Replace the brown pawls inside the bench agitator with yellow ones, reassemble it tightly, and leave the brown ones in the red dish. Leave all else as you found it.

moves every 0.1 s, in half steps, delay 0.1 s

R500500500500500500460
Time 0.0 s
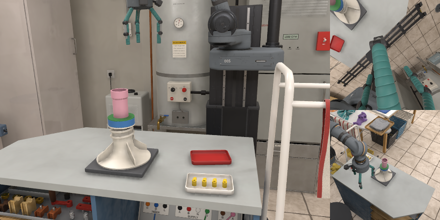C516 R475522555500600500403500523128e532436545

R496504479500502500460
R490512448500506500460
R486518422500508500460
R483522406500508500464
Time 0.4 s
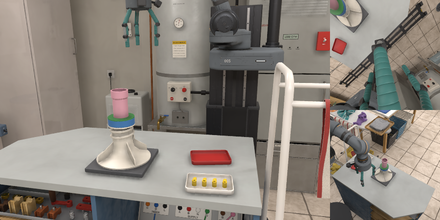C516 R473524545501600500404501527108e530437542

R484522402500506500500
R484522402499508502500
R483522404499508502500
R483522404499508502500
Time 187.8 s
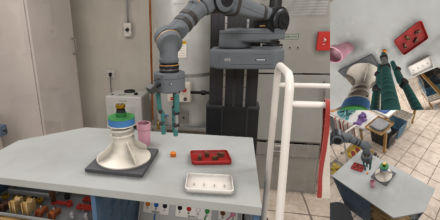C516 R503593484502600501600498507036e543485511

R504570501
R502538501
hold
hold
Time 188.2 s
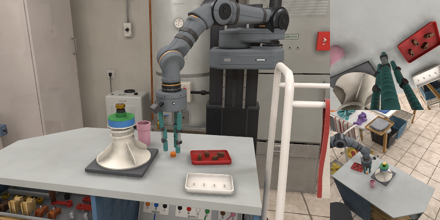C516 R504606484501600500600499509036e542495510

hold
R500522500
R500540500
R500528500
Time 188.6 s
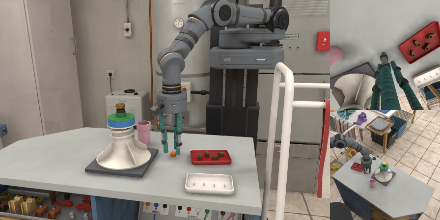C516 R504610484501600500600499509036e541498509

R500508500499500502500
hold
hold
R500500500500500500475
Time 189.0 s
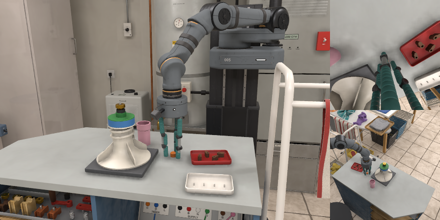C516 R504611485501600500600499509036e541499509

hold
hold
hold
hold
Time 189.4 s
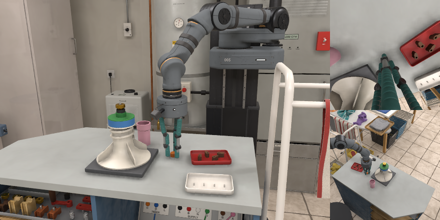C516 R504611485501600500600499509021e541499509

hold
hold
hold
R500496500
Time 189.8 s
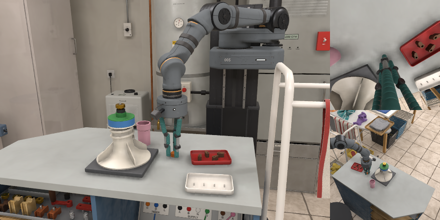C516 R504611485501600500600499509019e541499509

R500478500
R500456500
R496430499
R491408498e511444509
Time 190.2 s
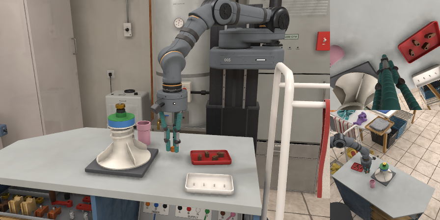C516 R504604484500600499600500509019e542495510

R487398497e511440509
R481394498e503442505
R478394495
R475398493
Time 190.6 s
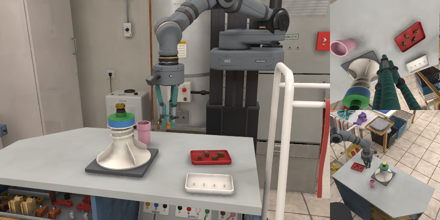C516 R501581484500600499600500509019e545482512

R472406493
R469416493
R462430493
R454444491
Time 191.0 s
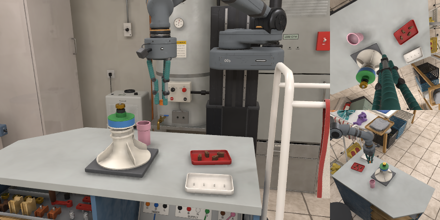C516 R495561482500600500600500509019e543471512

R445460486
R436472484
R424484482
R416494480
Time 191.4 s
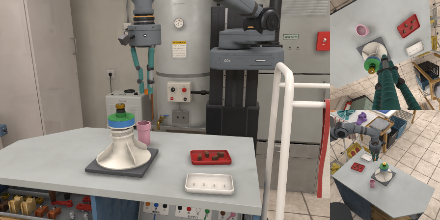C516 R482553479501600500600499509019e534470508

R416500480499500502500
R421506483
R446522487
R472534493
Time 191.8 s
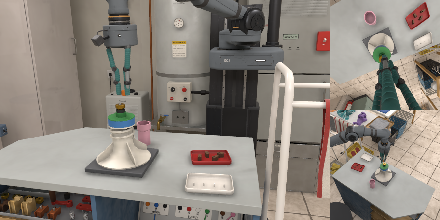C516 R465554475501600501600499509019e517475504

R491524495
R500508497
hold
hold
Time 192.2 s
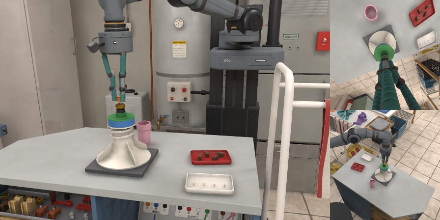C516 R463558475500600500600500509019e514479503

R500504500
R500510500
R500512500
R500510500
